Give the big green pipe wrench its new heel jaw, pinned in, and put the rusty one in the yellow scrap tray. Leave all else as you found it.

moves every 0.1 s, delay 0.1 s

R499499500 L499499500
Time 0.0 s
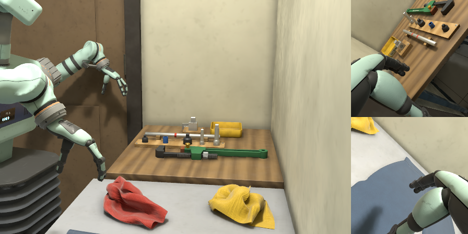C514 R446581459500600500595500469081t513490603i518589604m503590605e352536445 L432585704500600500405500531080t513510603i518411604m503411605e351579700

Lm500501500
Li498500500m500516499
L499498500i496500500m500537488
Li496500500m501546468
Li497500500m502535463
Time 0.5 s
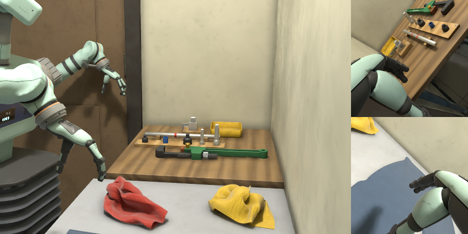C514 R446581459500600500595500469081t513490603i518589604m503590605e352536445 L432585704500600500405500531072t513510603i515411604m503439599e351579700

Lm501515474
hold
Lm500501494
hold
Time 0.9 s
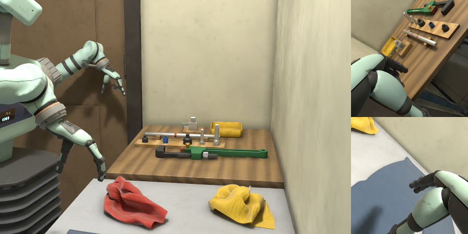C514 R446581459500600500595500469081t513490603i518589604m503590605e352536445 L432585704500600500405500531060t513510603i513411604m505463566e351579700

hold
Ri501500500
Rm501500500
Ri502500500m502500500
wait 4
Ri500499500 L501499497500501500500
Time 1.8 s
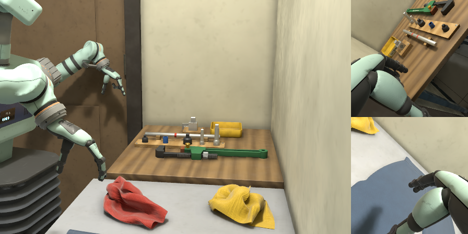C514 R446581459500600500595500469081t513490603i520589604m505590605e352536445 L432585704500600500405500531060t513511603i513411604m505464563e351579700

Rt500506501i500491501m500494500 L512500481500507500500t500494501i500505501
Rt500511501i500486501m500488500 L523501465500513500500t500489501i500511501
Rt500512501i500487500m500488500 L528502457500515500500t500488501i500512501
R501499503t500512500i500488500m500488500 L529502455500515499500t500488500i500513500e534501509
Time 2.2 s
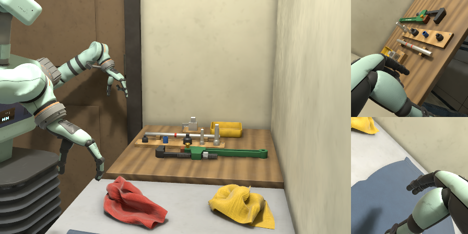C514 R446581459500600500595500469069t513498605i520577605m505581605e352536445 L439585694500600500410500543048t513503604i513420605m505464563e355578702

R507500520500497500500t500511500i500488500m500488500 L529501456500516499500t500488500i500513500e537500509
R513502538500494500500t500512500i500488500m500488500 L529501456499516500500t500492500i500507500e542497508
R517503547500493500500t500512500i500495500m500488500 L529502456499516500500t500489499i500510499m500500498
R518502548500493499500t500510500i500495500m500495500 L529501456499516499500t500499500i500502500m500500499
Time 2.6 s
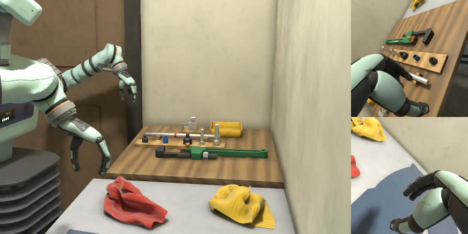C514 R450582470500600500597500475041t513511605i520563605m505566605e358537445 L452586674499600500422499563029t513490605i513433605m505464563e371577706

R517503548500493499500t500503500m500495500 L529501456499516499500t500497500i500501500
R517503548500493500500t500503500i500497500m500497500 L529501456500516499500t501488498i501513498m500500499
R517502547501493500500t500506499i500496499m500495499 L528501456500516499500t500499500i499500500m500500501
R517503547501493499500t500502500i500499500m500499500 L528501456499516499500e549484492
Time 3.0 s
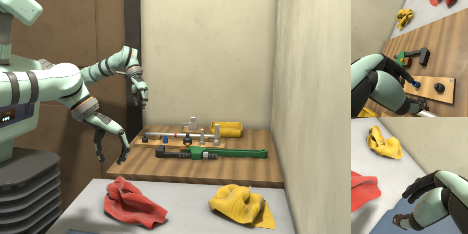C514 R459584492500600499599500485029t513518605i520559605m505560605e375540448 L465588655500600501440499580016t513481604i513442604m505464561e391572707

R517503547500493499500 L529501455499516499500i499493501e551482488
R517503547500493500500 L529501455499516499500e550479485
R517503546501494500500 L529501456499515499500e551485479
R517502546501493499500 L529500457499515499500e552501473
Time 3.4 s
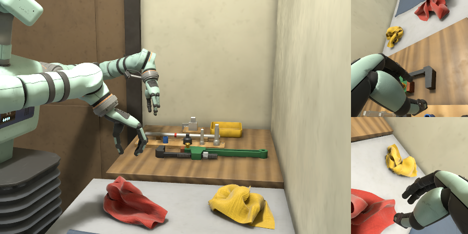C514 R467586512499600499600501495027t513520605i520559605m505559605e392542456 L478589635499600501460499592024t513486604i512435605m505464563e412563702

R516503547500493499500 L528500456499515499500
R516503547500493499500 L528501455499516499500
R517502546501493499500 L529500454499516499500
R517503546501493500500 L529501454499516499500
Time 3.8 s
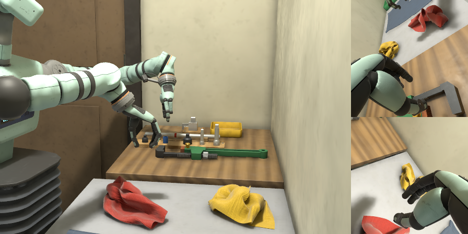C514 R474588531500600499600500504027t513520605i520559605m505559605e407544469 L489590619499600500479499598024t513486604i512435605m505464563e434566688

R516502546501493499500 L529501454500516498500
R516502546501493499500 L528501454500516498500
R517503546500493499500 L528500454499516499500
R517503547500493499500 L529500454499516499500
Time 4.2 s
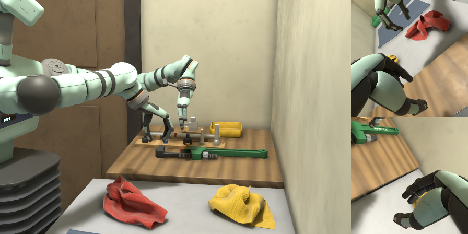C514 R484590554500600500599500516027t513520605i520559605m505559605e418545485 L504592597499600500506500600024t513486604i512435605m505464563e452570665

R517502547501494499500 L529501454500515498500
R517502546501494499500e512511548 L526501456500514498500
R517503546501493499500 L513500472501509499500
R515502542501493499500e505504550 L501499489501504499500
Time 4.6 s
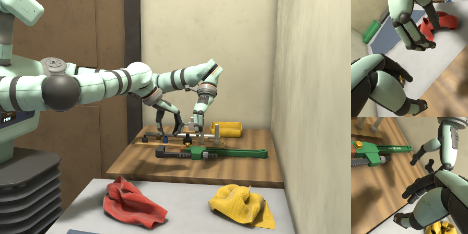C514 R492592575499600500597501526027t513520605i520559605m505559605e425547506 L516593579499600499528501596024t513486604i512435605m505464563e461564635

R508500527e501499532
R502499509
R500498499
hold
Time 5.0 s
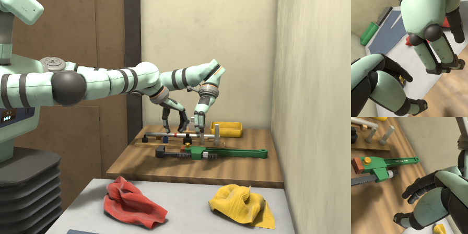C514 R496593585500600500595500530027t513520605i520559605m505559605e426547519 L516593578500600500529500596024t513486604i512435605m505464563e461562630

hold
hold
R498497500 L497497501
R498496499 L496496501
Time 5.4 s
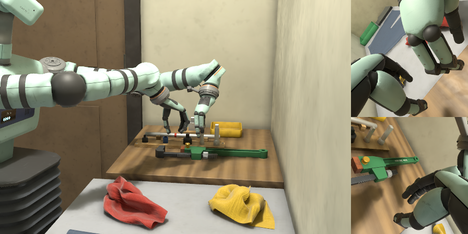C514 R496593584500600500595500530027t513520605i520559605m505559605e426547519 L516593578500600500529500596024t513486604i512435605m505464563e461562630

hold
hold
hold
R498498499 B503504506
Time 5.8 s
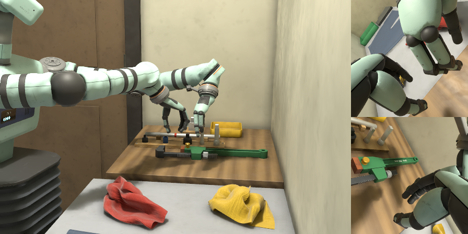C514 R496592584500600500595500530027t513520605i520559605m505559605e426547519 L516592578500600500529500596024t513486604i512435605m505464563e461562631

B510515521
B517528538
B521536547
B520535546
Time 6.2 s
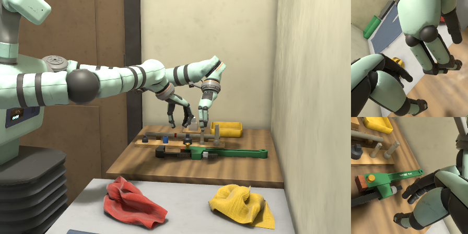C514 R502592601500600501593499538027t513520605i520559605m505559605e435547529 L522592597500600501522499598024t513486604i512435605m505464563e464562642

L498498502 B515525534
B507511516
hold
hold
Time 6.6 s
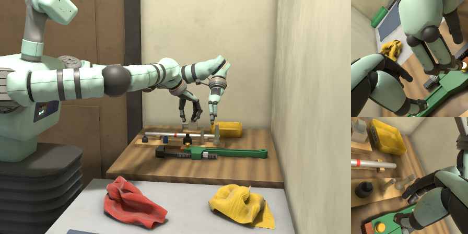C514 R509593624500600499589500545027t513520605i520559605m505559605e450547546 L530593621500600499513501599024t513486604i512435605m505464563e466562663

hold
hold
hold
hold
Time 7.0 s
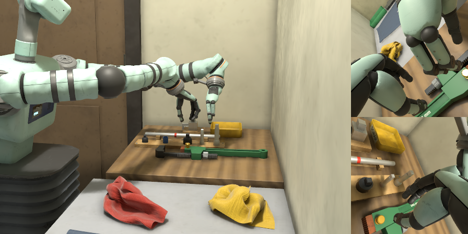C514 R508592622500600500589500545027t513520605i520559605m505559605e449547546 L528592619500600500513500599024t513486604i512435605m505464563e466562662

hold
hold
hold
R499519496 L499515498
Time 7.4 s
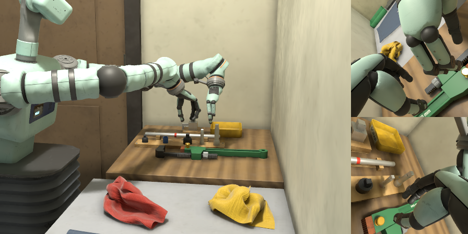C514 R508592621500600500589500545027t513520605i520559605m505559605e449547546 L528592618500600500514500599024t513486604i512435605m505464563e466562663

R500539494 L500532496500499500500
R500542493 L500538495
R499534494e500516499 L500535494
R498518496 L498529496
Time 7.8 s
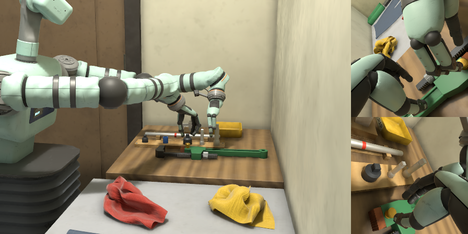C514 R508607619500600500589500545027t513520605i520559605m505559605e450554544 L529606617500600500513500599024t513486604i512435605m505464563e466568661

R498504498 L497522498
L497511499
hold
R498498499
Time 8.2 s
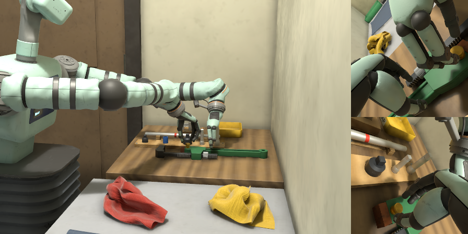C514 R508611619500600500589500545027t513520605i520559605m505559605e450556544 L529614616500600500513500599024t513486604i512435605m505464563e465572659

hold
R499499499 L498499500
R499503500 L498503500
R498508500 L498508500500499500500
R498510500 L499510500
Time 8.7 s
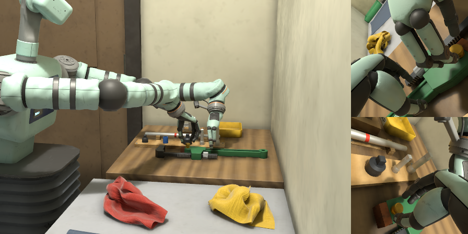C514 R508612619500600500589500545027t513520605i520559605m505559605e450556544 L529615616500600500513500599024t513486604i512435605m505464563e465573659

R498509500 L499509499
R498505499 L498505499500500499500
hold
R499498499
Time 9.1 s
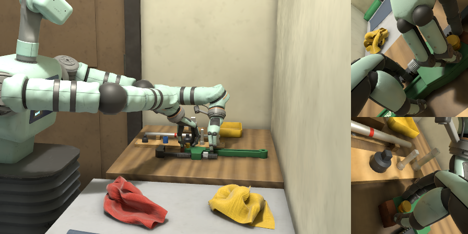C514 R508616619500600500589500545027t513520605i520559605m505559605e449559545 L530620617500600500512500599024t513486604i512435605m505464563e465574657

Rt500503500i500497500m500497500 Lt500496500i500503500
Rt500505500i500495500m500495500 Lt500494500i500505500
Rt500505500i500495500m500495500 Li500505500
Rt500505500i500495500m500495500 Lt500496500i500505500
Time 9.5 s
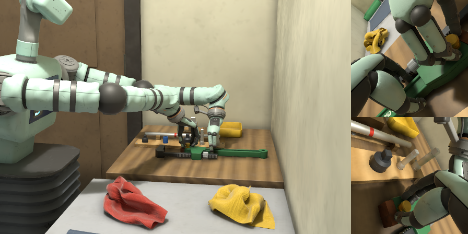C514 R508616619500600500589500545020t513523605i520555605m505556605e449559545 L530620617500600500512500599018t513482604i513438605m505464563e465574658

Rt500505500i500495500m500495500 Lt500496500i500506500
Rt500505500i500495500m500495500 Lt500496500i500506500
Rt500500499i500494500m500495500 Lt500501500i500502500
Rt500503499i500499499m500499499 Lt500494499i501508498m500500499
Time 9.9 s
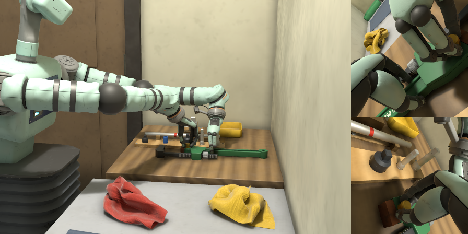C514 R508616619500600500589500545012t513526605i520551606m505551606e449559545 L530620617500600500512500599013t513479605i513442606m505464563e465574657

Rt501510497i499496498m500497498 Lt501486496i502514495m500500497
Rt501518494i498494497m500494496 Lt502481494i503519493
Rt502521492i498491497m500491496 Li503518494m500500497
R499495499 L497499500t502481494i503518494m500500497
R499491499t502519493 L497501499
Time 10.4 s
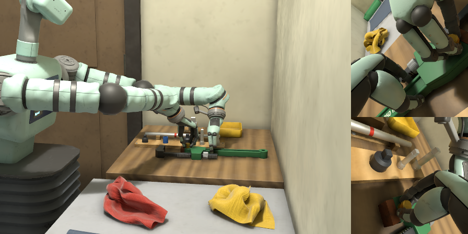C514 R508616619500600500589500545008t513529604i520549605m506550605e449559545 L530620617500600500512500599011t513478604i513444605m505464559e465574657

R498488499500500500500m499491496 Lm500500497
R498486499
hold
Lm500500498
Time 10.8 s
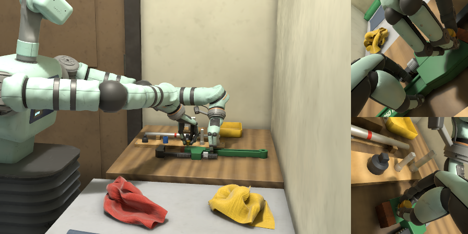C514 R508613619500600500589500545008t513529604i520549605m506550605e449557545 L530620617500600500512500599011t513478604i514444605m505464556e465574657

hold
hold
R499489499t501516494 L497499500t501491498i501510498
R498480499t501515495i499492497 L497497500t500501500i500501500m500500501
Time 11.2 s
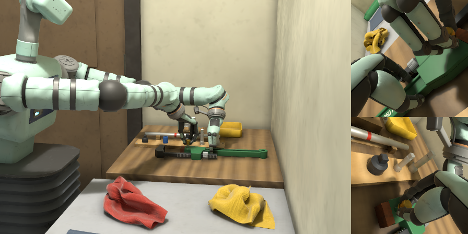C514 R508612619500600500589500545008t513530604i520549605m506550605e450557545 L530620616500600500512500599011t513478604i514444605m505464554e465574657

R494471496t501514495m499492496 L497496500i500499500
R488465491 L498494499t500501500i500499500
R477469482i498494497 L498487499t500502500i500498500
R466476473 L495481499t500503500i500498500
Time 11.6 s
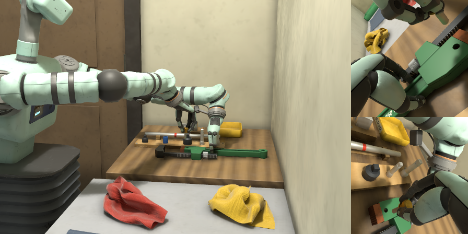C514 R505600617500600500589500545007t513530604i520548605m505550605e450549541 L530619617500600500512500599015t513480604i513442606m505464555e465574658

R461479469t501513496 L486481500t500508500i500493500m500500503
R461481469e495486461 L477485502t500507500m500500505
R461482470e493488463 L469491504m500500505
R461482469i499494498 L465495504m500500504
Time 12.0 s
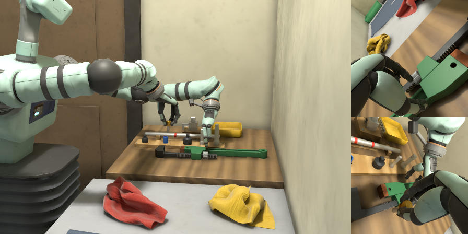C514 R488591604501600501589499545007t513530604i520548605m505549605e449540523 L523612617501600500512500599024t513487604i513435606m505464559e463576666

R461482469 L463498504
R461481469 L464499503
R461481469 L468503503
R461482469 L475506502i499499500
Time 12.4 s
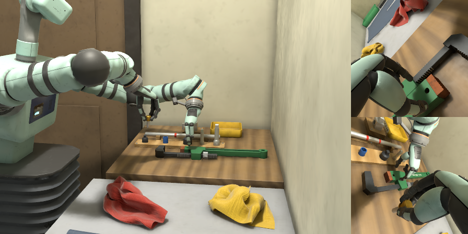C514 R472584591501600501589499545007t513530604i520549605m505550605e443533508 L508612619501600500512500599026t513488604i513434606m505464562e455582681

R461482469 L486504501
R464483471 L495501500
R477490481499500501500
hold
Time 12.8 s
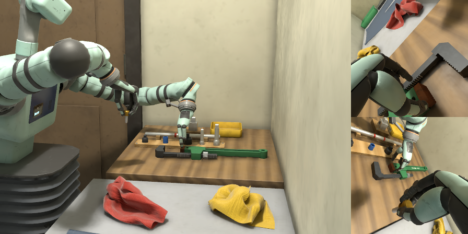C514 R456577579501600501589499545007t513530604i520549605m505550605e434526495 L503614620501600500512500599026t513488604i512434606m505464562e452585685

hold
hold
hold
R498498499
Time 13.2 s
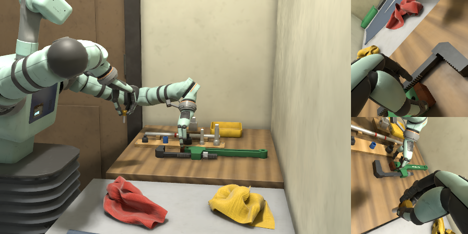C514 R456577579500600500589500545007t513530604i520549605m505550605e433526494 L504614620500600500512500599026t513488604i512434606m505464562e452585685

hold
R498498500
Rt500512495 L500498500
hold
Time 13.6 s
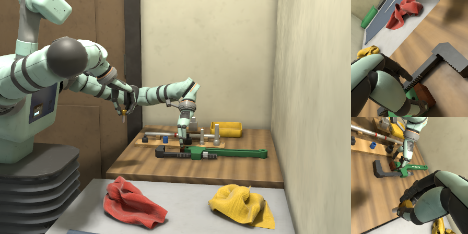C514 R455577579500600500589500545007t513530604i520549605m505550605e433526494 L503614620500600500512500599026t513488604i512434606m505464562e452585685

hold
hold
L498504499
L498509500t499497500i500503500
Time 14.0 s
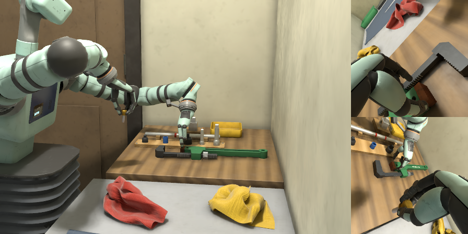C514 R455577579500600500589500545007t513530604i520548605m505549605e433526494 L504614620500600500512500599026t513488604i512434606m505464562e452584685

L499511500t499495500i500505500
L499510500t500495500i501506500
L499506500t500496500i500506500
Lt500501500i500502500
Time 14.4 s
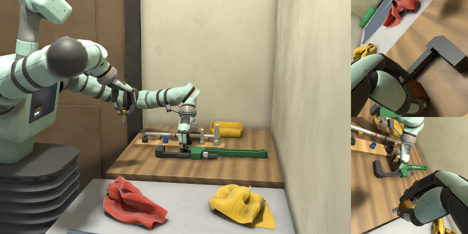C514 R455577579500600500589500545007t513530604i520548605m505549605e433526494 L504620620500600500512500599021t513484604i513438606m505464562e451587685

Lt500496500i500507499
L498499500t501490498i501511497m500500498
L493498501t501485497i502514496m500500497
L487498501i502513497
L485497501t502485497i502514497m500500497
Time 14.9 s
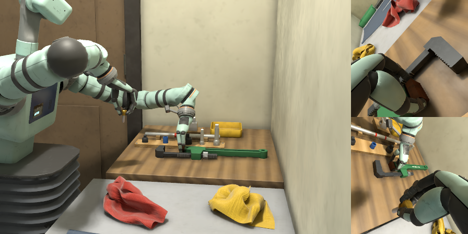C514 R456577579500600500589500545007t513530604i520548605m505549605e433526494 L502620620500600500512500599019t512484604i513440605m505464559e450588685

L486497501
L491497501m500500497
L496498500
R499499499t499512496
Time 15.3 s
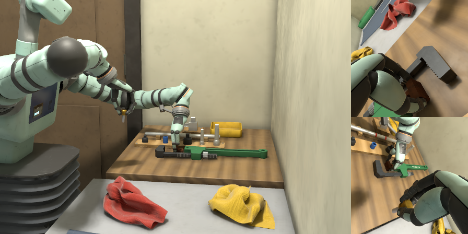C514 R455576579500600500589500545007t513530604i520548605m505549605e433526494 L497619621501600500512500599019t513483604i513440605m505464556e448588689

Lt501486497m500500498
L499495500
L499483500
L499468499501498500500m500499499
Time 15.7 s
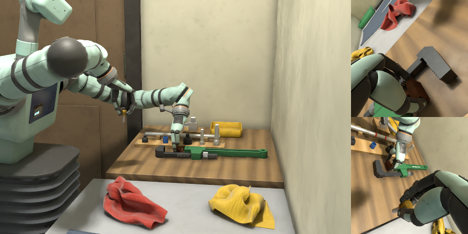C514 R456577579500600500589500545007t512530604i520548605m505550605e433526494 L497618621500600500512500599019t513483604i513440605m505464554e448588689

L499456499501491500500
L501452502500483500500
L508457512500478500500
L516467522500476500500
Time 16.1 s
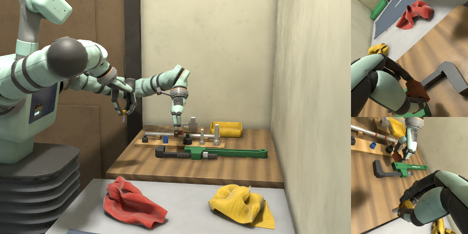C514 R456577579500600500589500545007t512530604i520548605m505550605e433526494 L498603621500600501498499600019t513483604i513440605m505463553e450578693

L523480531500476500500
L528491537500477500500
Rt501512496m500492496 L529496539500478500500
L529497539500479500500
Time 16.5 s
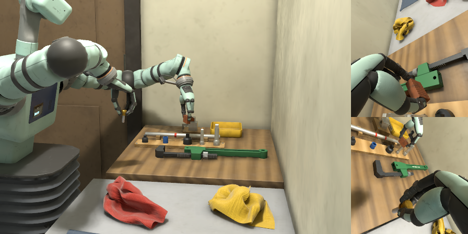C514 R455577579500600500589500545007t512530604i520548605m505550605e433526494 L510594636499600500459499591019t513483604i513440605m505463553e447571699

L528498539501480500500
L528499539501480499500
L529499539501480499500
L529498539501479499500
